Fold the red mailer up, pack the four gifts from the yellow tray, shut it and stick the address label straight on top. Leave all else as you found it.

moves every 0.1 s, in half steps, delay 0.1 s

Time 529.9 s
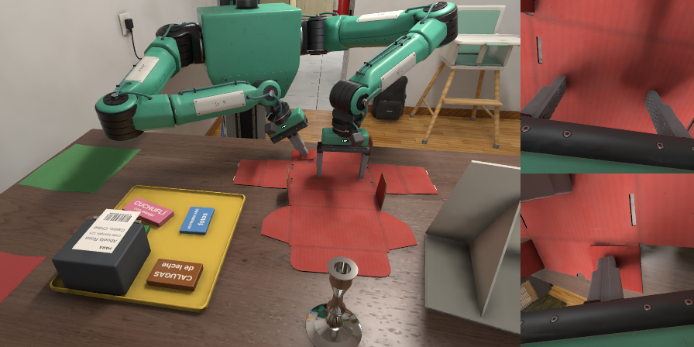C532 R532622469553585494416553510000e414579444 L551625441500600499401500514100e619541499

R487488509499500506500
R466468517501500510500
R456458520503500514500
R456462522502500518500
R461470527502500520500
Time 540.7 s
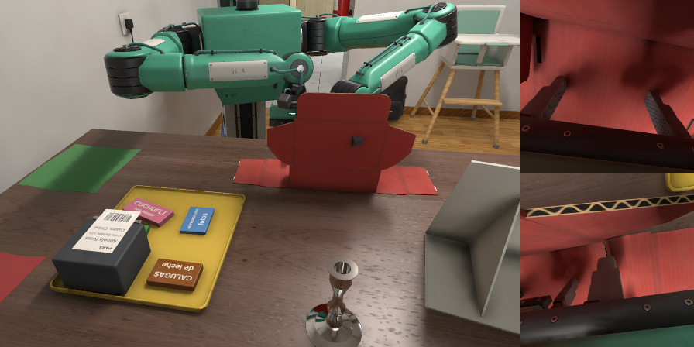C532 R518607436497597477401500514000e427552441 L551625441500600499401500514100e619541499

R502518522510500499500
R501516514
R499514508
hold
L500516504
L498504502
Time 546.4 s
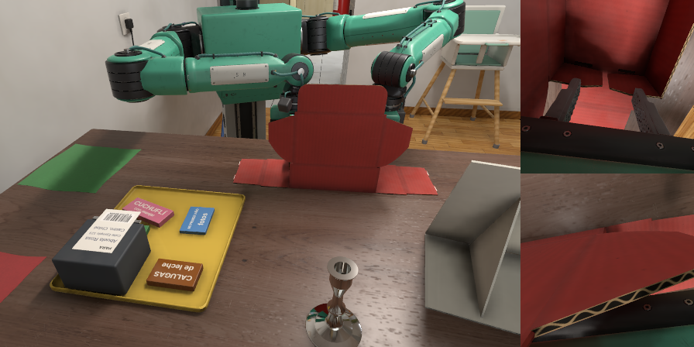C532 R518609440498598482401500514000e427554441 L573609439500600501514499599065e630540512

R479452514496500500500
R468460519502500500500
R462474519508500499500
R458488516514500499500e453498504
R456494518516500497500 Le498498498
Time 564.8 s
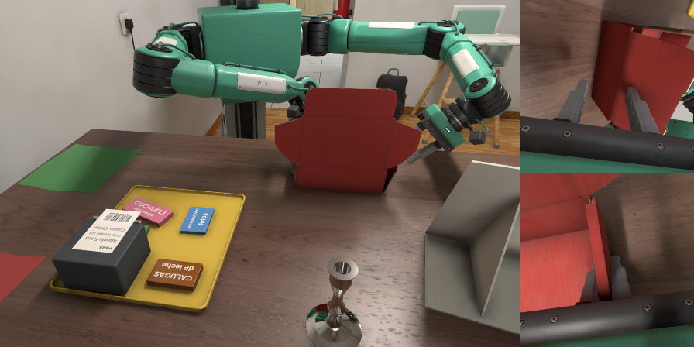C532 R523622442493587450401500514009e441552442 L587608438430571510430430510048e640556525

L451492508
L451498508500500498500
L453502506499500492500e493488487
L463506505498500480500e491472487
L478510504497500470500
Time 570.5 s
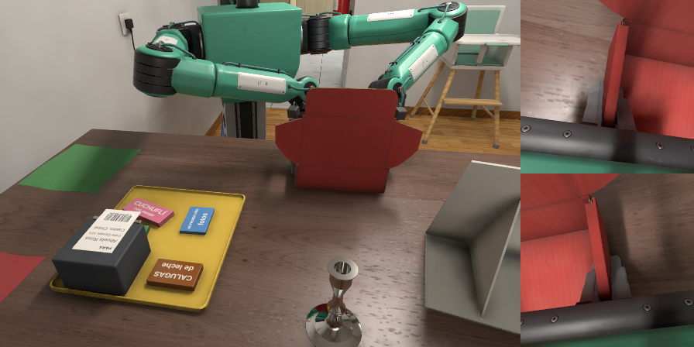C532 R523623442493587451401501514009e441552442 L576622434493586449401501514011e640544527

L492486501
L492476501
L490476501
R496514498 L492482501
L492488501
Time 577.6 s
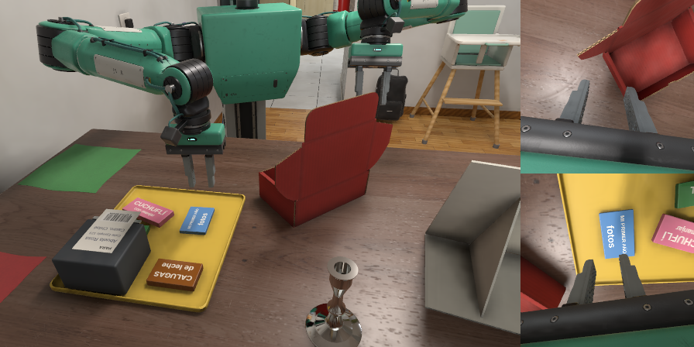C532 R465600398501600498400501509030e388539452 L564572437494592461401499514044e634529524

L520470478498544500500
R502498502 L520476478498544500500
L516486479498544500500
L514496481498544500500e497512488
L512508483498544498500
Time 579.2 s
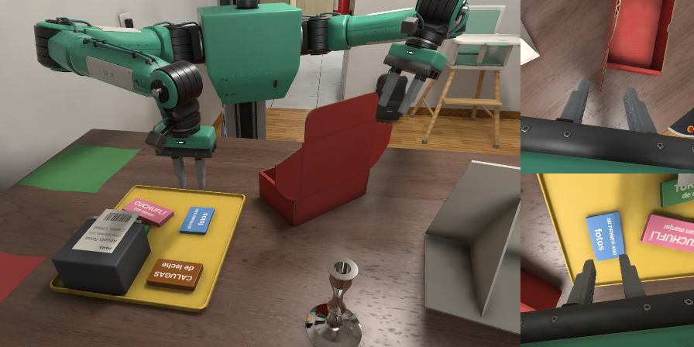C532 R463600398500600500401500512030e387539452 L572572427465591479447500585044e635540520

hold
L498498502
hold
R500520502500500500540
R502560504500500500540
R502586502500500500532
R500586502e511536489
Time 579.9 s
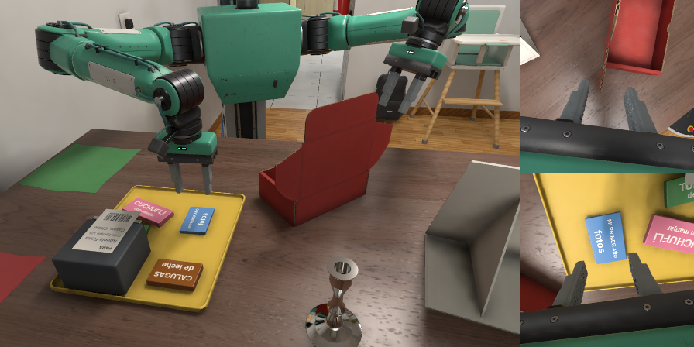C532 R463606398500600500401500512063e387542451 L572572427465591479447500585044e635540520

R500568502
R500546502
R500526502498500500500
hold
hold
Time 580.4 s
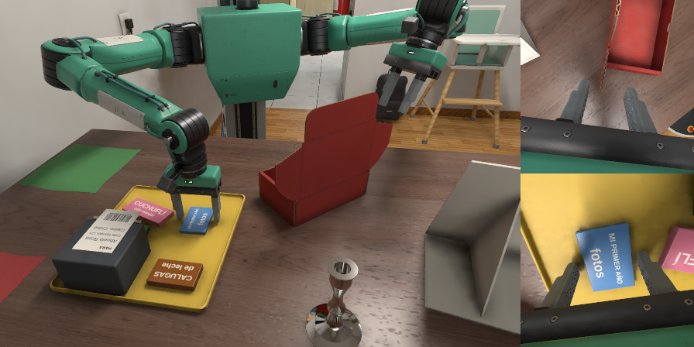C532 R463623398500600500401500512074e388549450 L572572427465591479447500585044e635540520

hold
L500498502
R500498502500500500478
hold
hold
hold
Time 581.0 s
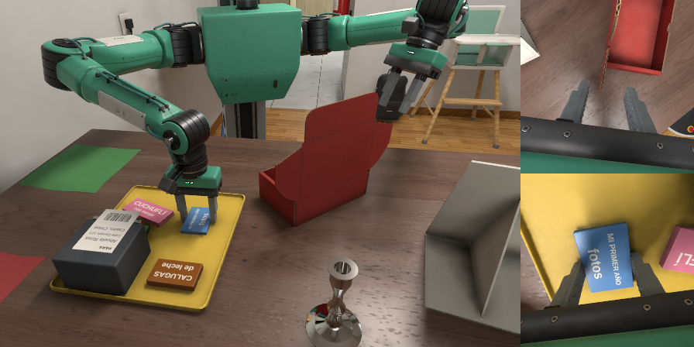C532 R463623398500600500401500512058e388549450 L572572427465591479447500585044e635540520

hold
R498498502500500500494
R498492502
R500454502
R504416502500498500500
R525406510500492500500e516458499
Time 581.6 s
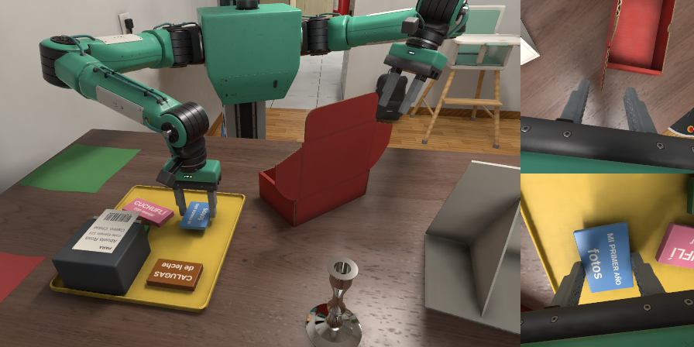C532 R463617398500600500401500512058e387547450 L572572427465591479447500585044e635540520

R552416521500486500500e537458491
R576436531500480500500e554466485
R591456536500476500500
R599468539500474500500
R603478539500474500500
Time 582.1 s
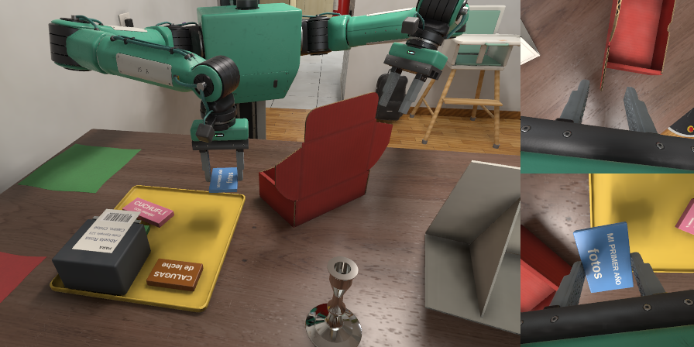C532 R482599405500600500400500495058e397538448 L572572427465591479447500585044e635540520

R603488539500474500500e584494481
R603496539500474500500e586496486
R603500541500472498500e587502488
R601504541500472498500e589508490
R601504541500472498500e591508494
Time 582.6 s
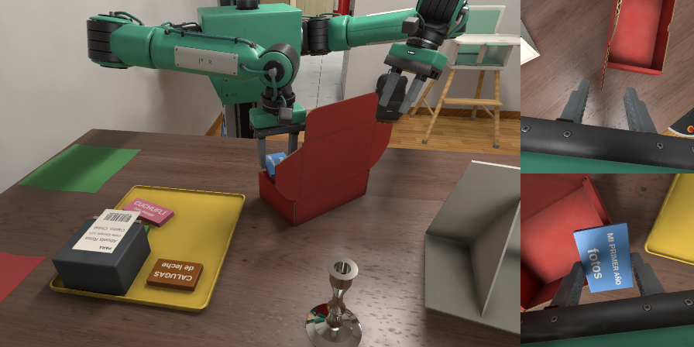C532 R511598416500600500405500469058e420536444 L572572427465591479447500585044e635540520

R601506539498474498500e595510498
R597510539498474500500e594516502
R585518534500478500500e584520506
R554546521500486498500e558532501
R522572506e528544497
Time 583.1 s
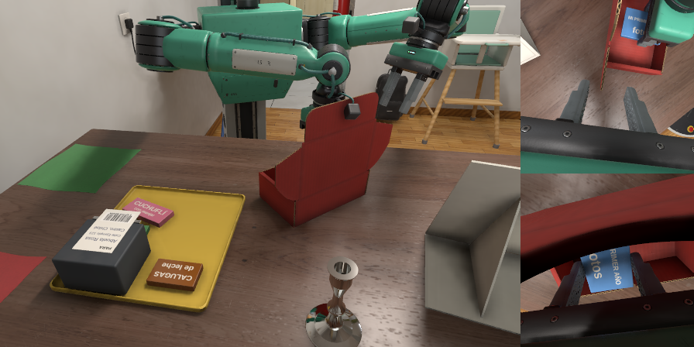C532 R537602426499600500414500448058e444538444 L572572427465591479447500585044e635540520

R502580498500498498500e510546495
R498576498e512544495
R500560500e510538497
R498544502e506528499
R496522502
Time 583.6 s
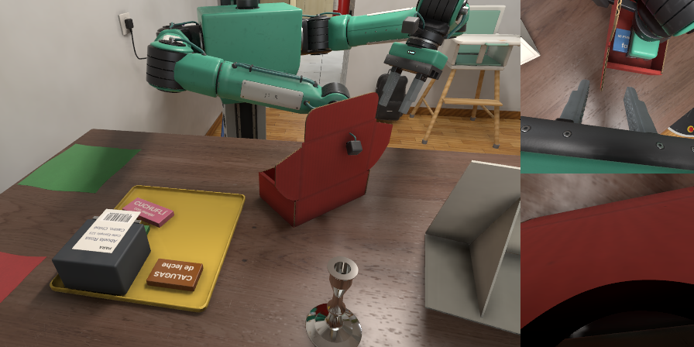C532 R539622425500600501415500447058e448549443 L572572427465591479447500585044e635540520

hold
R498498502
hold
R498498502500500500510
hold
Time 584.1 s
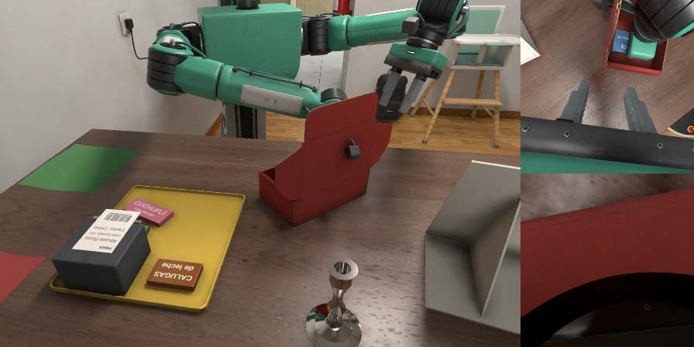C532 R538624425500600500415500447061e448551443 L572572427465591479447500585044e635540520

hold
hold
R498492502
R498466502
R498434502
R498412504
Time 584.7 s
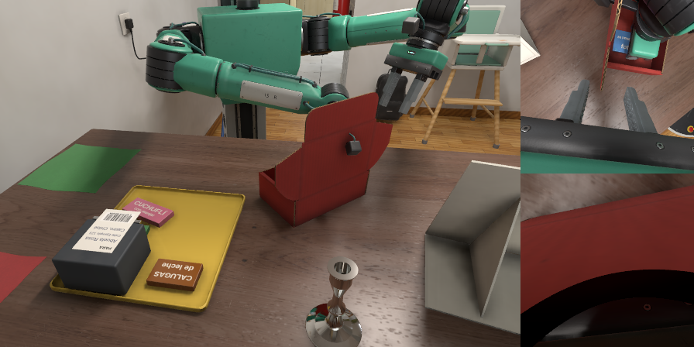C532 R538619425500600500415500447068e448549443 L572572427465591479447500585044e635540520

R490404503e493452505
R462418495500492500500e464454503
R431444484500486500500e438474496
R408472472500480500500e418490495
R399492465500476500500e414506494
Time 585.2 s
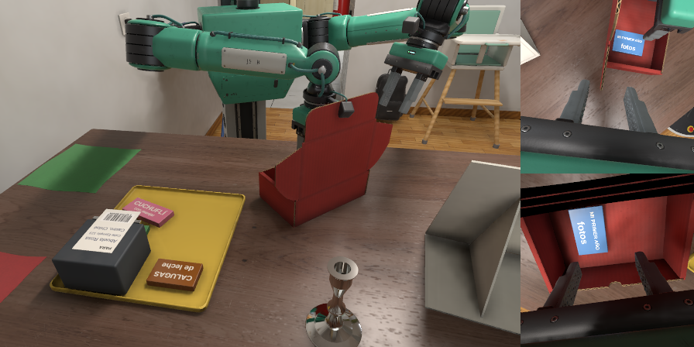C532 R528599423500600500419500441068e439538443 L572572427465591479447500585044e635540520

R395500458500476500500e412510498
R398502455500476500500e417508503
R400502449500476502500
R405500443502474502500
R407500435502474500500
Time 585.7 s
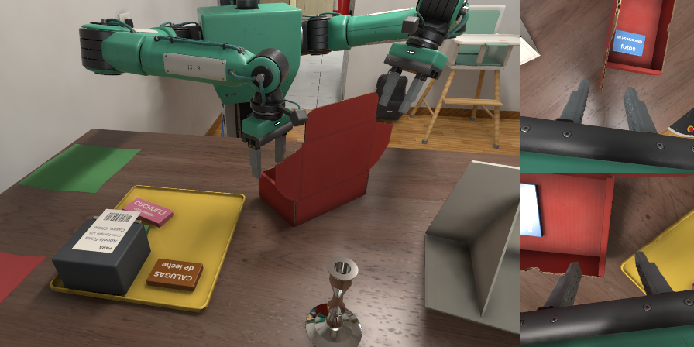C532 R500599410500600500436500423068e415539443 L572572427465591478447500585044e635540520

R412500432500476500500e457512506
R416500428498476500500e465508507
R421500423498474500500e480512502
R427500417500474500500e494514499
R431500414500474500500e509516495
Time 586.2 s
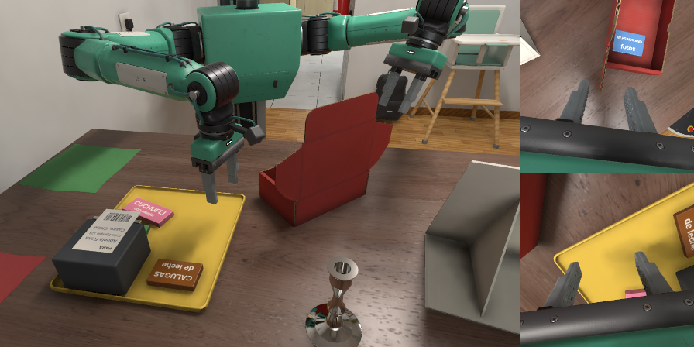C532 R477600389500600500456500410068e403543445 L572572427465591479447500585044e635540520

R436500410498476500500e521516492
R442500408498476502500e541514488
R448500405498476502500e564516484
R456500410498478500500e580518483
R473500445498486500500
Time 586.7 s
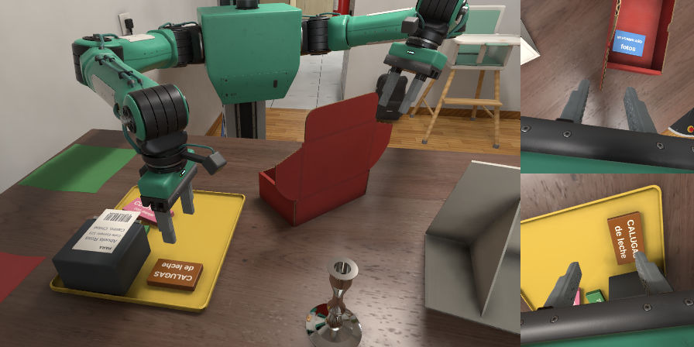C532 R461600363501600501478501402068e409546443 L572572427466591479447500585044e635540520

R491496485
hold
hold
hold
hold
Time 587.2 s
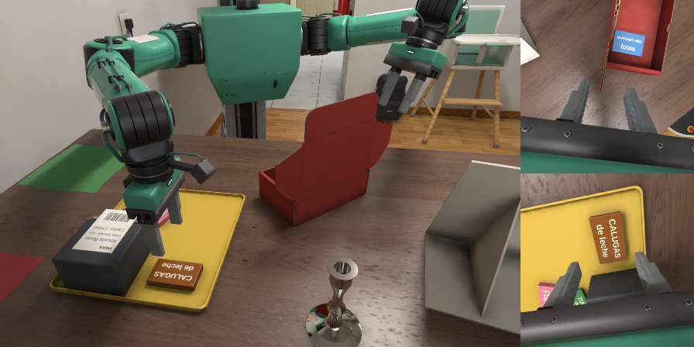C532 R459600359500600500482500402068e416547442 L572572427465591479447500585044e635540520

R502500502
hold
hold
hold
R496538502500500500503
R492580501
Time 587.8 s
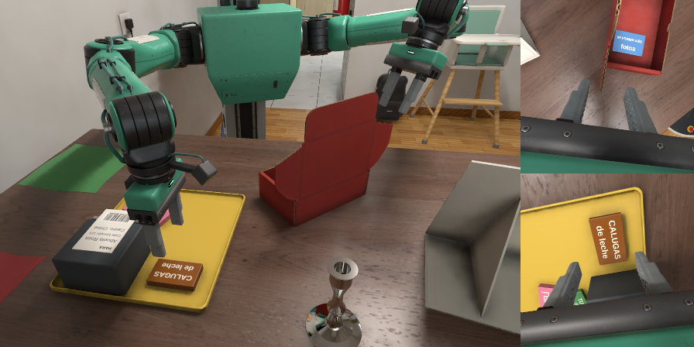C532 R459600359500600500482500402068e416547442 L572572427465591479447500585044e635540520

R492592501
R496578502
R500554504
R500536504e512518497
R500516504
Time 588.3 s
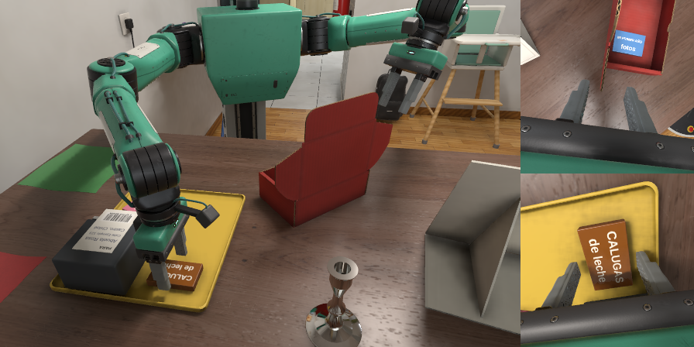C532 R458621358500600500482500402071e415558441 L572572427465591479447500585044e635540520

hold
hold
R498498502
R498498502500498500478
hold
hold
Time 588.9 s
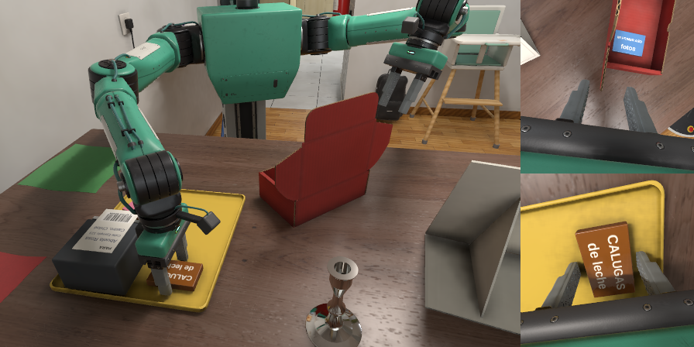C532 R458623358500600500483500401063e415559441 L572572427465591479447500585044e635540520

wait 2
R500498502500500500494
R500490502
R500454504
R499416508500502500500
R507406529500508500500
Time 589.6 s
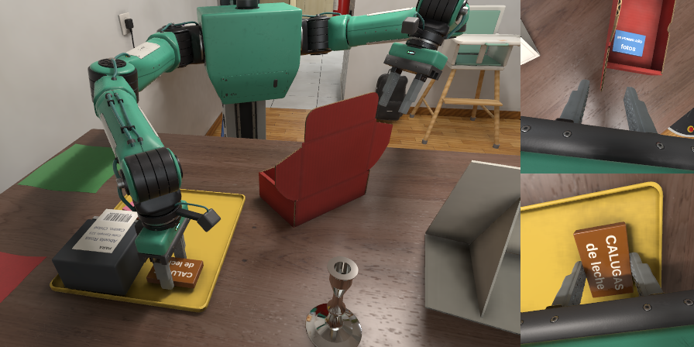C532 R458620358500600500483500401054e415557442 L572572427465591479447500585044e635540520

R519420554500514500500e463452511
R529440575500520500500
R538456590500526500500
R548468595502528500500
R554476593502528500500e485482507
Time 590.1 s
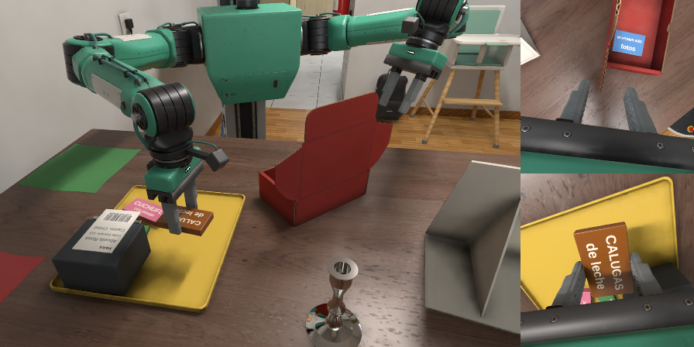C532 R464600374500600499468499405054e403545445 L572572427465591479447500585044e635540520

R562484590502530498500e498482504
R571492587502530498500e512486499
R577498579502530500500e531492493
R586502572500532500500e543494490
R591504564500532500500e557496487
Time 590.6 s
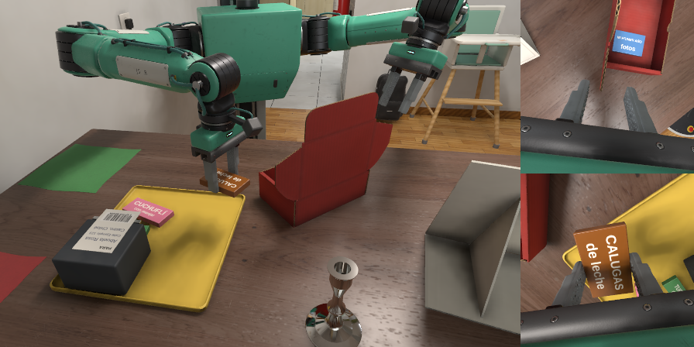C532 R482597397500600500443500418054e402540446 L572572427465591479447500585044e635540520

R595504559500530498500e565494488
R598504549500530498500e575496489
R599502541500528500500e585500490
R595510533500526500500e589506492
R584524524500522498500e581512495
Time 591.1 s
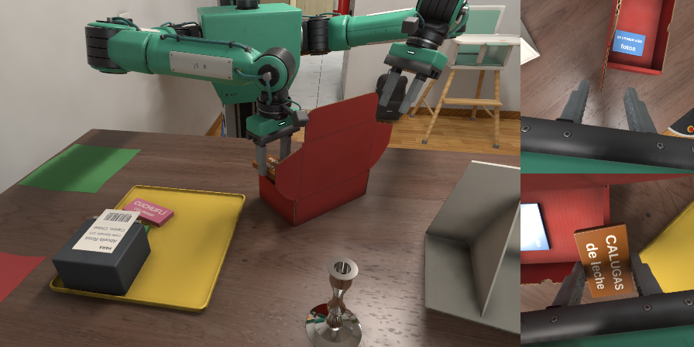C532 R509598412500600500422500438054e421538443 L572572427465591479447500585044e635540520

R553548513500514498500
R520570504
R502578498
R498574498
R498558500e508530497
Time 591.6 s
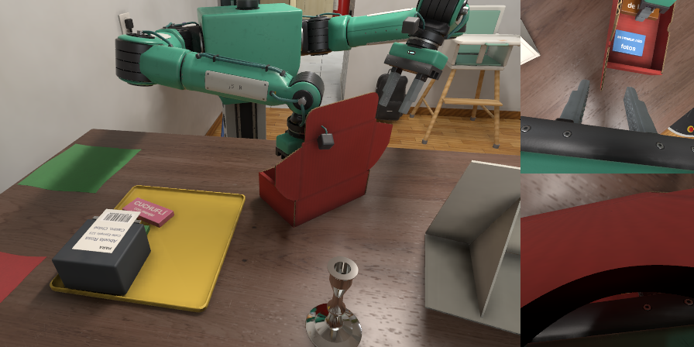C532 R522614414500600500415500447054e433546442 L572572427465591479447500585044e635540520

R498542502
R498520502
R498506502
hold
hold
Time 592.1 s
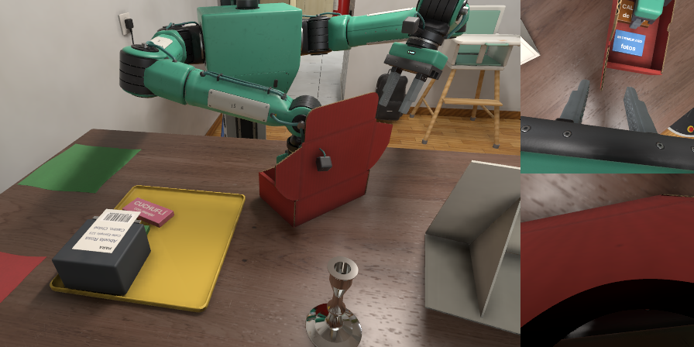C532 R522624414500600500415500447054e434551441 L572572427465591479447500585044e635540520

hold
R496498502
R494498501
R494498501
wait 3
R498498502500500500510
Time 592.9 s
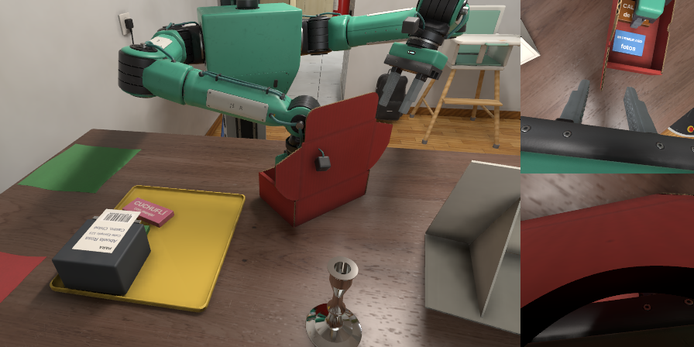C532 R521624414500600500415500447054e433551441 L572572427465591479447500585044e635540520

hold
hold
hold
R498480502
R498446502
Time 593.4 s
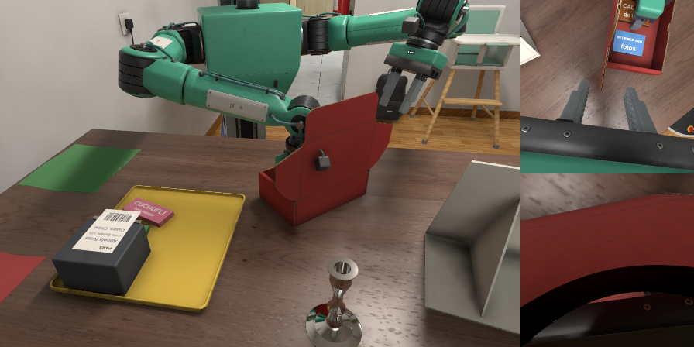C532 R521623414500600500415500447064e433551441 L572572427465591479447500585044e635540520

R496416504e500458504
R493398505e499448506
R474408502500496500500e479458506
R436436496500490500500e441470507
R400466491500486500500
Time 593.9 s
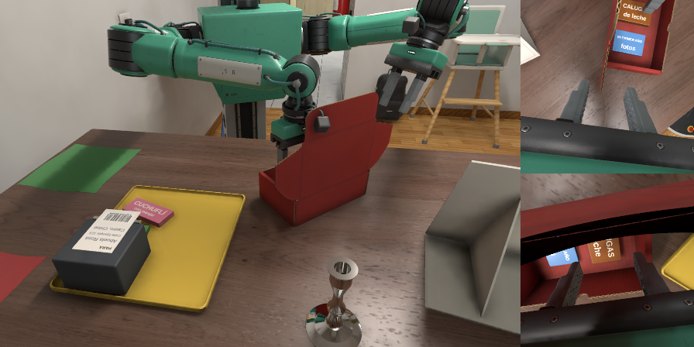C532 R517602415500600500417500445064e430540442 L573572427465591478447500585044e635540520

R384488490500482500500
R382498489502480500500
R385500488502480500500e404508519
R383502487500482500500e405506526
R382500489500482500500e409508530
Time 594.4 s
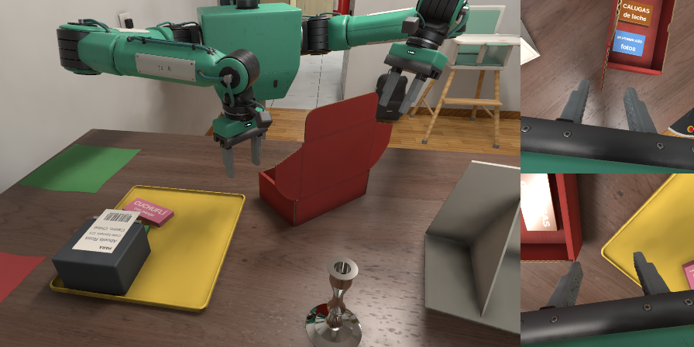C532 R486599411501600500428500431064e402539446 L572572427465591479447500585044e635540520

R382500489500480502500e413512534
R383500487500480502500e418514537
R383502487502482500500e424512539
R383502487502482500500
R382500489500480500500
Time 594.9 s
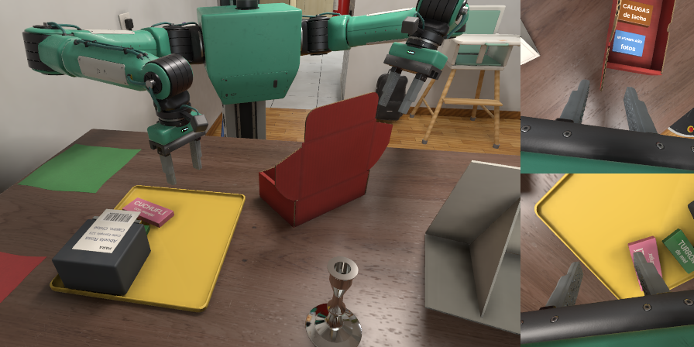C532 R453600407501600500441501419064e377542457 L572572427465591479447500585044e635540520

R384500490500482502500
R412500492500486502500
R460500496
R492498499
hold
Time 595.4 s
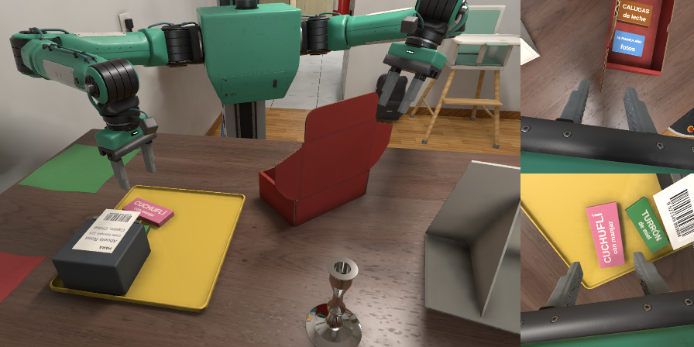C532 R432600405500600500452500412064e362546467 L572572427466591479447500585044e635540520

hold
hold
R502498502
R504498502
hold
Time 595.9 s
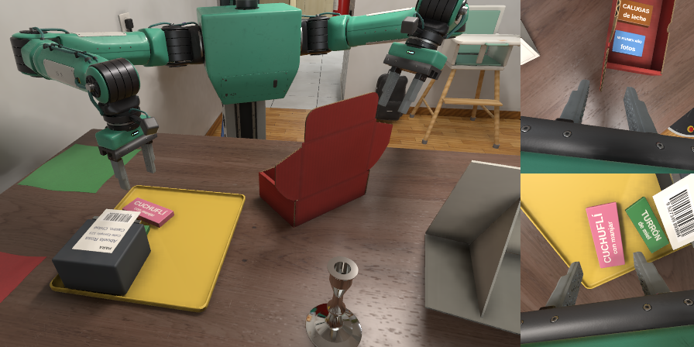C532 R432600405500600500451500413064e362546467 L572572427466591479447500585044e635540520

hold
hold
R500538502e502508496
R500580502500498500500e503522494
R498592504e503528494
R498580502
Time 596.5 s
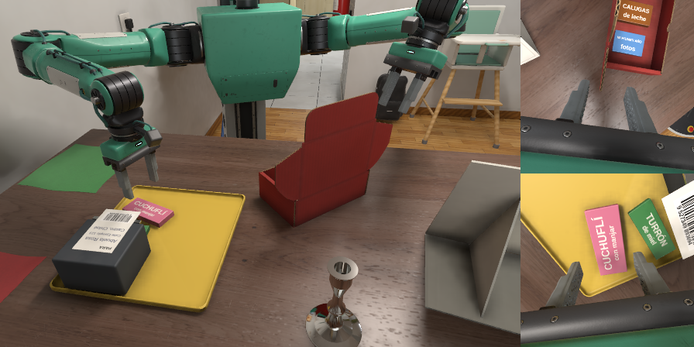C532 R432609405500600500452500412064e362548466 L572572427465591479447500585044e635540520

R500556502
R502536502
R500516502
R500502502
hold
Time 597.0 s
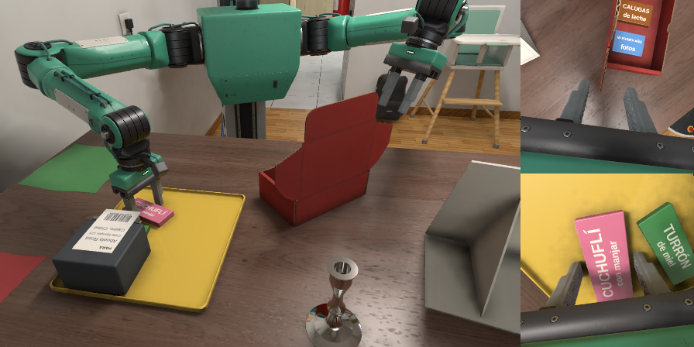C532 R432623405500600500452500412064e363553466 L572572427466591479447500585044e635541520

hold
R500498502500500500480
hold
hold
hold
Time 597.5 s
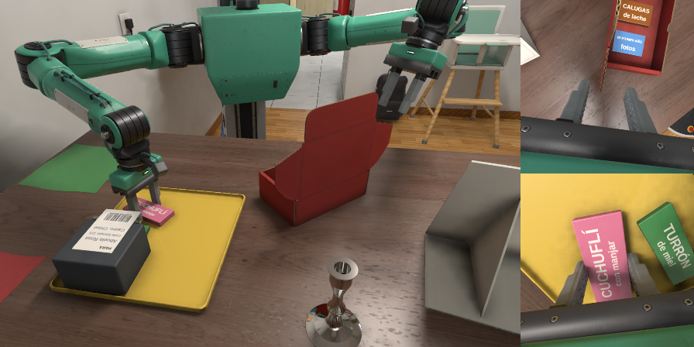C532 R432623405500600500452500412049e363553466 L572572427465591479447500585044e635541520

hold
R500498502500500500494
R500490502
R500454502
R506416503
R530408507500504500500e515464491
R557422513500508500500e532466477
R583444517500512500500e547470466
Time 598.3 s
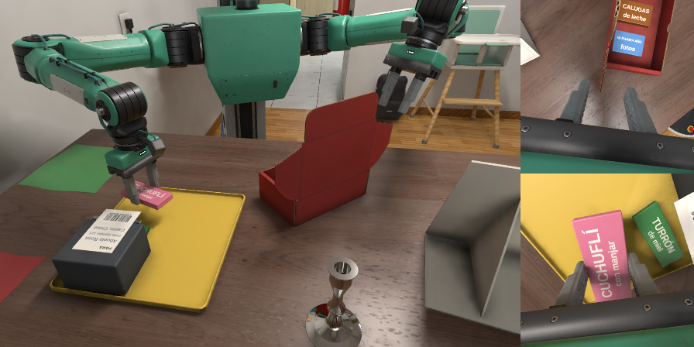C532 R435609405500600500451500413049e363548466 L572572427466591479447500585044e635540520

R599460521500514500500
R605468521500514500500
R605476521500514500500
R608482522500516500500e580480459
R608488524500516500500e586478462
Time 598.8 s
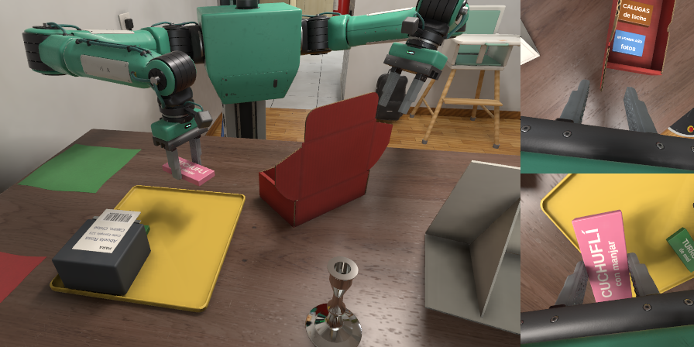C532 R461598411500600500440500420049e379542455 L572572427466591479447500585044e635540520

R608492524498514500500
R606496522498514498500
R606500522500516498500
R606502524500516500500e594494476
R606504524498514500500e600492481
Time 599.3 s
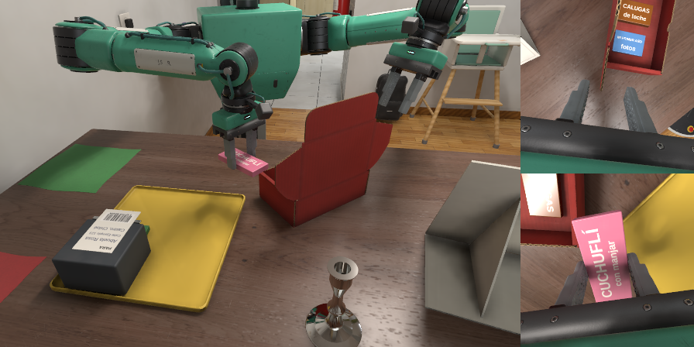C532 R491597416500600500429500430049e403538446 L572572427466591479447500585044e635540520

R608502524498514498500e600500485
R606502524500514498500e599502491
R605502521500516498500e601500497
R605502521498516500500
R597508521498514500500
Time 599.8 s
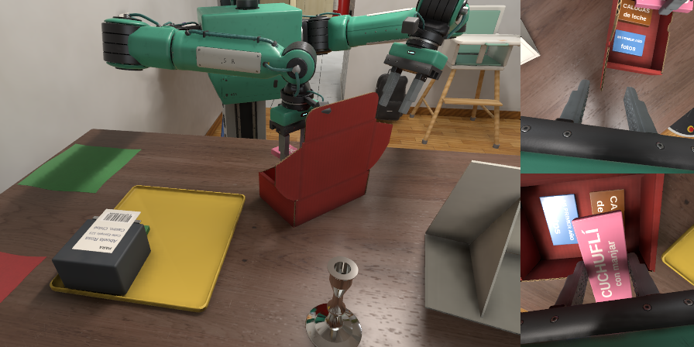C532 R521599422500600500419500441049e430537443 L572572427465591479447500585044e635540520

R567534514500508498500
R536564505500504498500
R512578499e520538498
R500576498
R498558500
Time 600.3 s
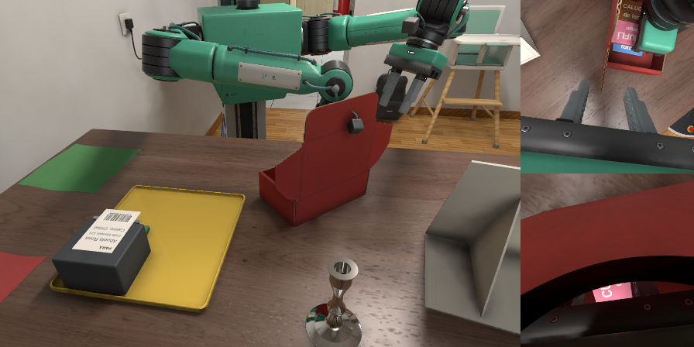C532 R538611425500600500415500447049e447544443 L572572427465591479447500585044e635540520

R498544502
R498522502
hold
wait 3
R496498502
hold
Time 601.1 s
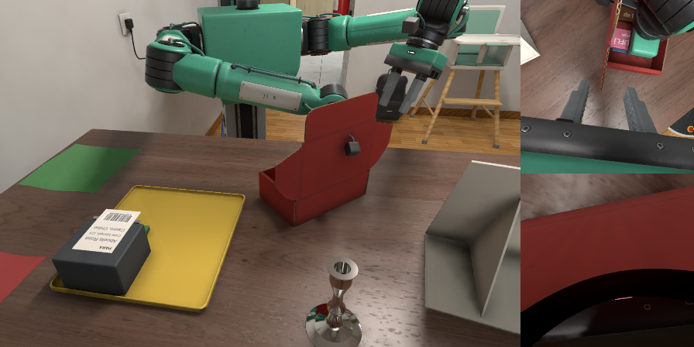C532 R538621425500600500415500447049e448549443 L572572427465591479447500585044e635540520

hold
hold
R498498502500500500510
hold
hold
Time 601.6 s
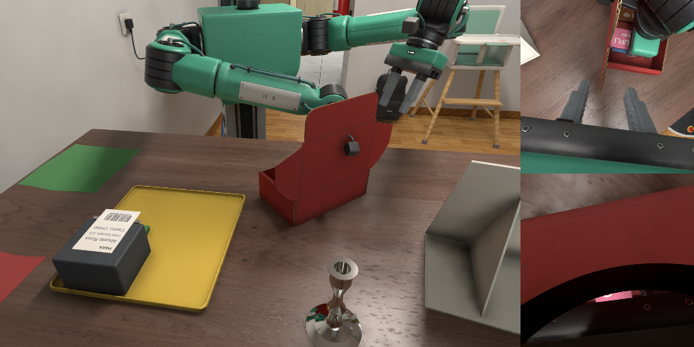C532 R538621425500600500415500447059e447549443 L572572427465591479447500585044e635540520

hold
R498480502
R496450502
R496424502
R494410503e495456506
R474416498500504500500e478454504
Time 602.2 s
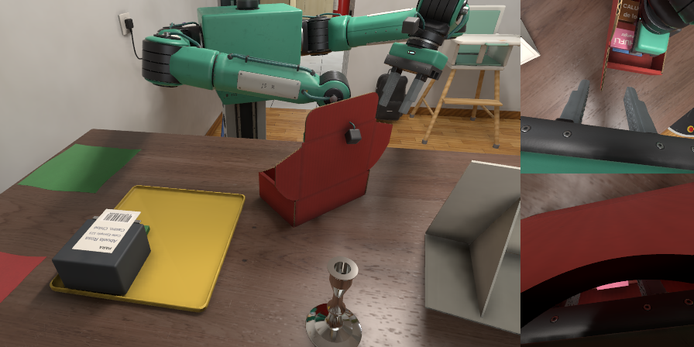C532 R537612425500600500415500447059e446545443 L572572427465591479447500585044e635540520

R439442486500510500500e446466499
R412470476500514500500
R400488469500516500500
R396496469500516500500
R396500471500516500500e413500504
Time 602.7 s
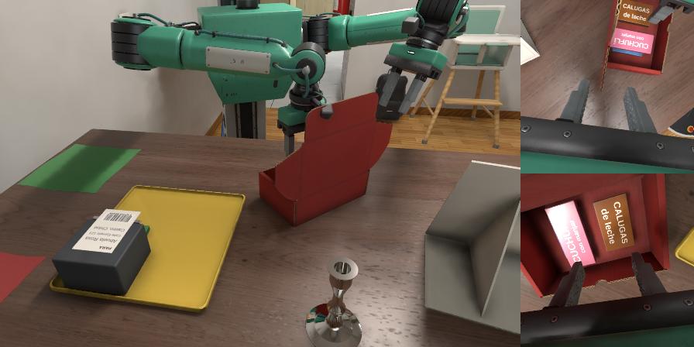C532 R520599420500600500411500455059e429537443 L572572427465591479447500585044e635540520

R394500470500516500500e415498508
R394500468500516500500e419504511
R394500468502516500500e420506515
R396500469502516502500
R396500469500516502500
